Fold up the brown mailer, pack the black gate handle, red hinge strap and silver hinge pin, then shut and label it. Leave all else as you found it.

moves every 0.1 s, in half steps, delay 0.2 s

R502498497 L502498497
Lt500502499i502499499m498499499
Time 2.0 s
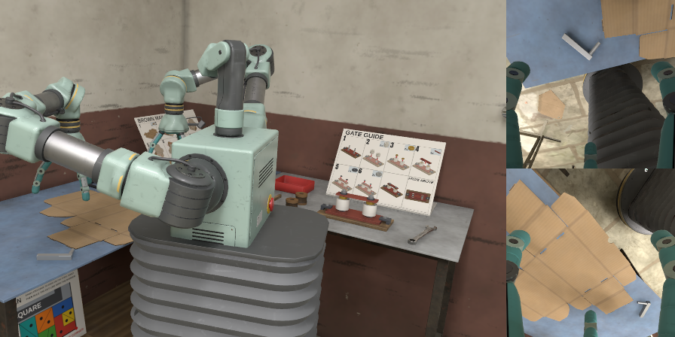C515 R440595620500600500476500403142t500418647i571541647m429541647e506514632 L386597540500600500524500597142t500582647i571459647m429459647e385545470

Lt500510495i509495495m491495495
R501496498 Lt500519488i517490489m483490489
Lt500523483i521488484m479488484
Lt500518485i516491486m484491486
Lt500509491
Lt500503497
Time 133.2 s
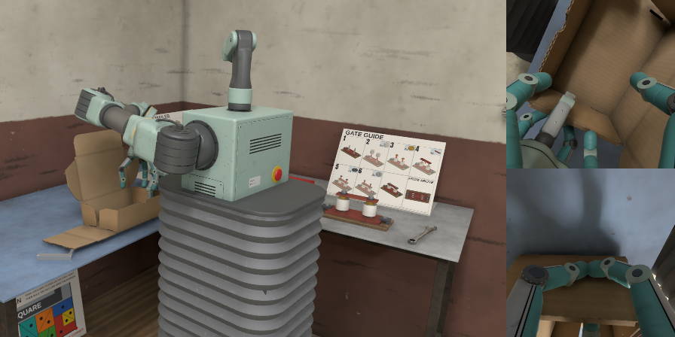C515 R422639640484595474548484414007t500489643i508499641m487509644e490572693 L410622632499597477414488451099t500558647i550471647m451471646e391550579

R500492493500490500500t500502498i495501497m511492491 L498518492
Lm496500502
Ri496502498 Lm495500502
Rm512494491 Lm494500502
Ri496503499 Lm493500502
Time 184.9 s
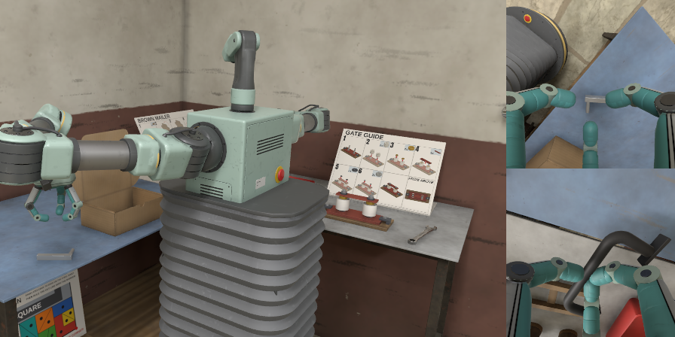C515 R499634714500600500566500575004t500484631i505504632m495505632e564566687 L384612521500600500424500435037t500527633i523487633m477486633e397555452

R406486406500552500500
R398486397500556500500
R397486394500558500500
R397486394500558500500
R399486395500560500500e381492537
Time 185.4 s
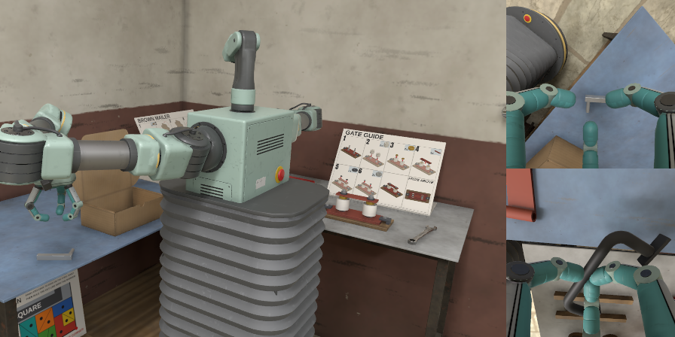C515 R486633701500600500583500555004t500484631i505504632m495505632e555565692 L384612521500600500424500435037t500527633i523487633m477486633e397555452

R398486397500558500500e372494530
R398486397500552500500e361492524
R395484398500544500500
R395482398500536500500
R395482398499528502500
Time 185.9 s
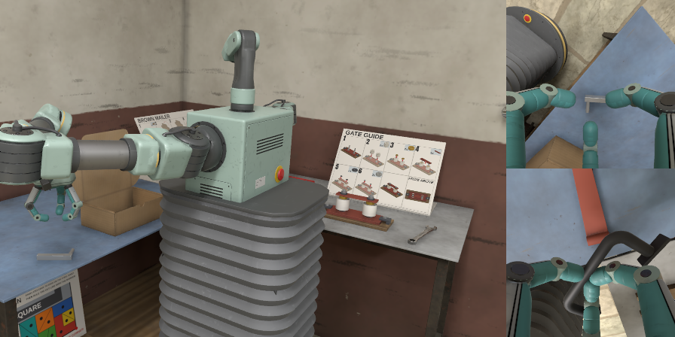C515 R464631679500600500599500516004t500484631i505504632m495505632e530564699 L384612521500600500424500435037t500527633i523487633m477486633e397555452

R398484397499524502500
R397482399499522502500
R397484399500526500500
R397484399500530500500
R397488399500536500500
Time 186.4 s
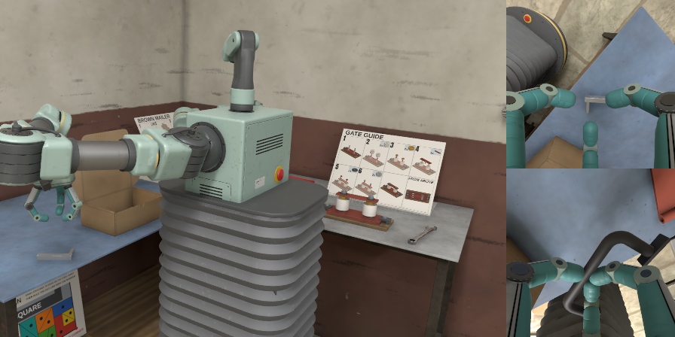C515 R441628657500600500600500494004t500484631i505504632m495505632e498564697 L384612521500600500424500435037t500527633i523487633m477486633e397555452

R397488399499540502500
R395490398499544502500
R399494400501544503500
R409520410502540501500
R425554426502532501500
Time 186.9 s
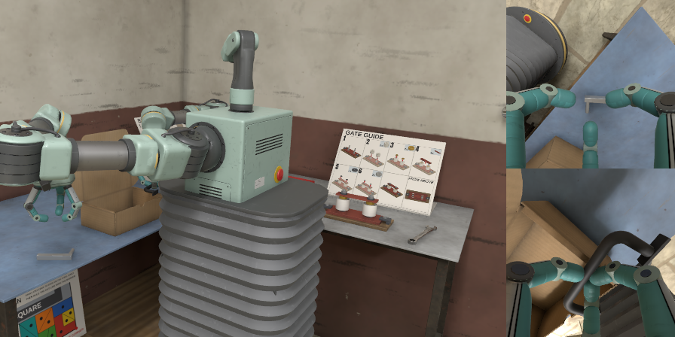C515 R418625635501600500595499468004t500484631i505504632m495505632e468566685 L384612521500600500424500435037t500527633i523487633m477486633e397555452

R453594454500520500500
R480614479499510502500
R498598496
R505566503
R503532502
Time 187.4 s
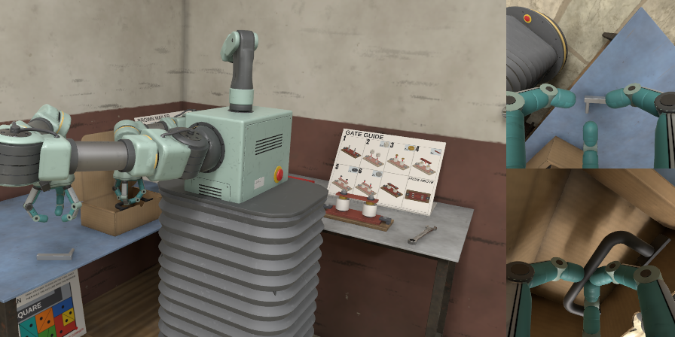C515 R403638621501600501586499449004t500484631i505504632m495505632e452576671 L384612521500600500424500435037t500527633i523487633m477486633e397555452

R503516499
hold
hold
hold
R503500502t500519487i477485473
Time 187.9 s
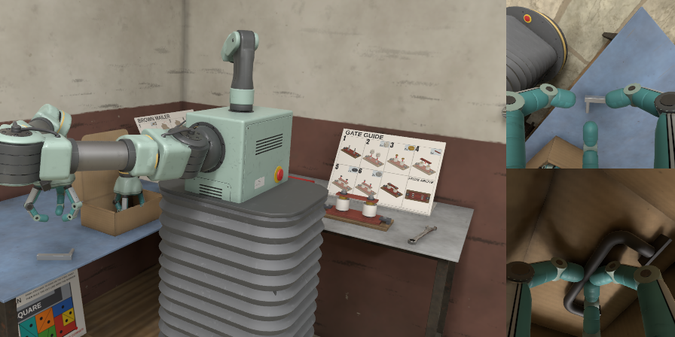C515 R403648621500600500586500448004t500483631i505504632m495504632e453582670 L384612521500600500424500435037t500527633i523487633m477486633e397555452

Rt500514491i484490482m516489482
Rt500503498i500499494m500499494
Rt500495502i513506500m487506500
Rt500493502i514506501m486506501
Ri512505502m486505503
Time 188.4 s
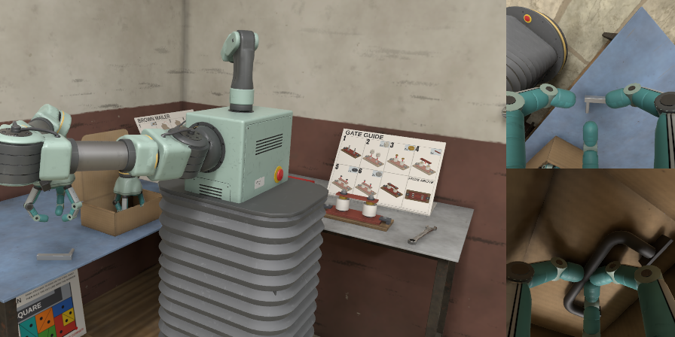C515 R403649621500600500586500448005t500483631i506505632m495505631e453582670 L384612521500600500424500435037t500527633i523487633m477486633e397555452

Rt500497500m494503501
Rt500500499
hold
Rt500501500
R503494499
R503484499
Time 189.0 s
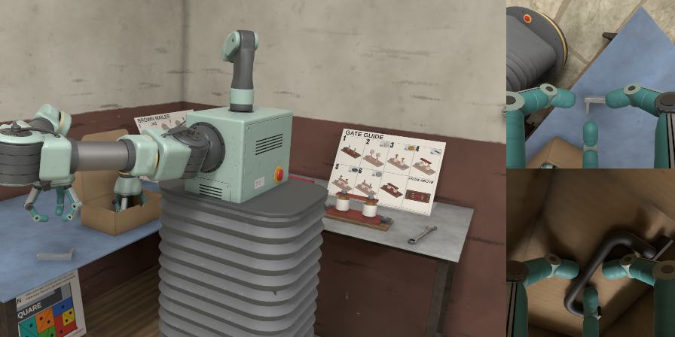C515 R403648621500600500586500448030t500477632i520511632m480511632e453582670 L384612521500600500424500435037t500527633i523487633m477486633e397555452

R503466499
R502434501
R502406501
R502384501
R504380500
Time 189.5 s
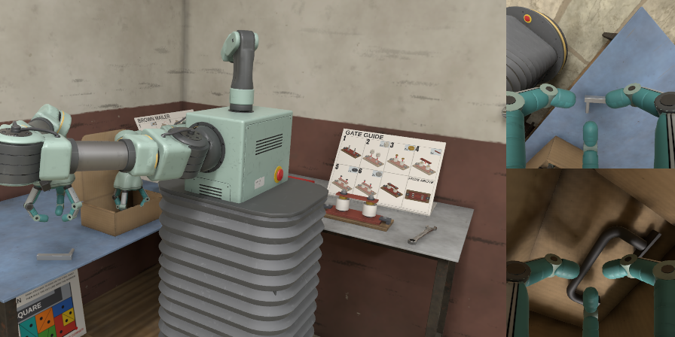C515 R403642621500600500586500448029t500478633i520512632m480511632e452579670 L384612521500600500424500435037t500527633i523487633m477486633e397555452

R504412500
R504452500
hold
hold
R502498501
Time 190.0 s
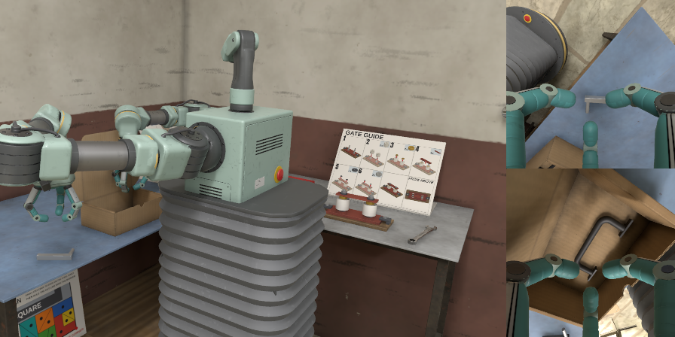C515 R403624621500600500586500448029t500478633i520512632m480511632e452566672 L384612521500600500424500435037t500527633i523487633m477486633e397555452

hold
hold
R503498502
R505498503
hold
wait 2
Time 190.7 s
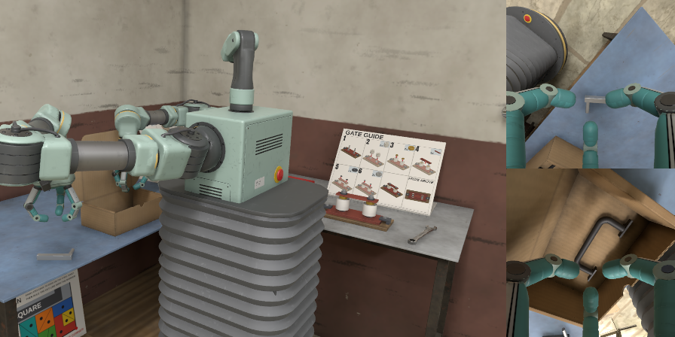C515 R403624621500600500586500448029t500478633i520512632m480511632e452566672 L384612521500600500424500435037t500527633i523487633m477486633e397555452

R537500533500520500500t500495500i504502500m496502500
R570500563501540503500
R599504592501550503500
R605506598501542505500t500499500i501501500
R606510601502522504500
R602516599504504505500
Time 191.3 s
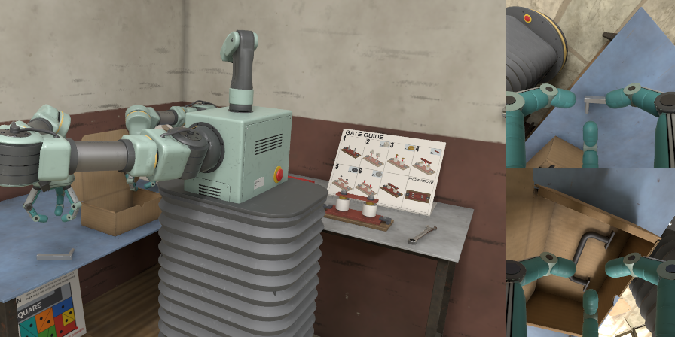C515 R412624629499600501575501434038t500473633i523513632m477513632e461567680 L384612521500600500424500435037t500527633i523487633m477486633e397555452

R601520600506488506500
R601524600506478506500
R602524603506472506500
R602524603508470507500
R599524604506474506500
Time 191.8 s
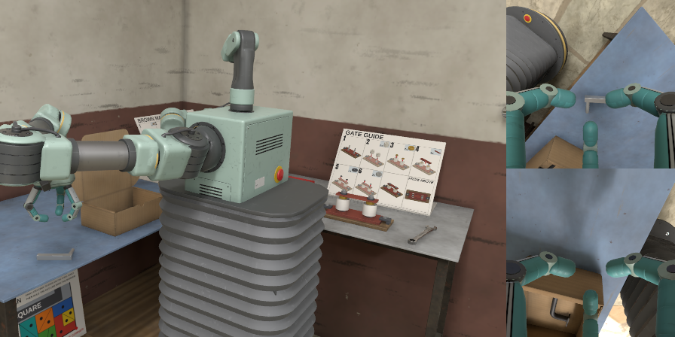C515 R433628651495600503573506431038t500473633i523514632m477513632e490569695 L384612521500600500424500435037t500527633i523487633m477486633e397555452

R600524602507480504500
R600524602
R599522597503496502500
R584516583502502501500
R565512563500504500500
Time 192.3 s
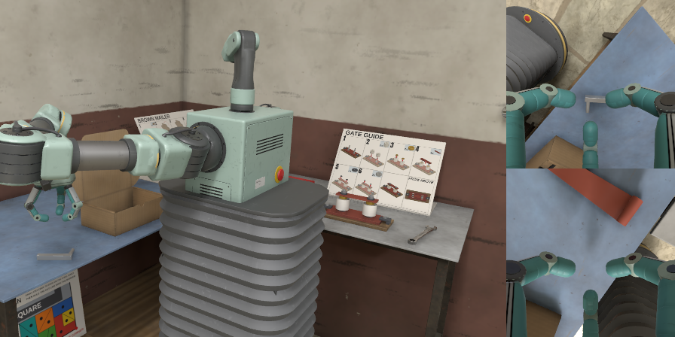C515 R454634674490599506583512446038t500473633i523514632m477513632e524569699 L384612521500600500424500435037t500527633i523487633m477486633e397555452

R538506538500504500500
hold
hold
hold
hold
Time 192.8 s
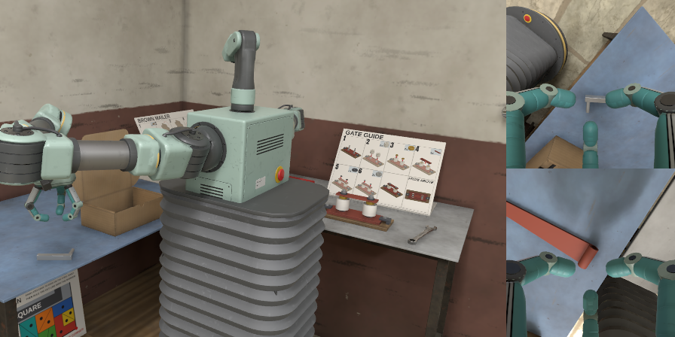C515 R467637687490599507582512444038t500473633i523514632m477513632e541568696 L384612521500600500424500435037t500527633i523487633m477486633e397555452

hold
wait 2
R499496497
hold
hold
R501498498
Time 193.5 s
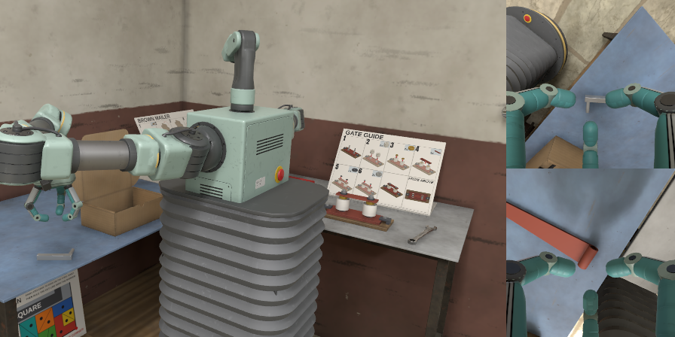C515 R467637686490599507582512444038t500473633i523514632m477513632e541568696 L384612521500600500424500435037t500527633i523487633m477486633e397555452

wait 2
R499518497
R498536499
R497552498
R497554501
R498548499
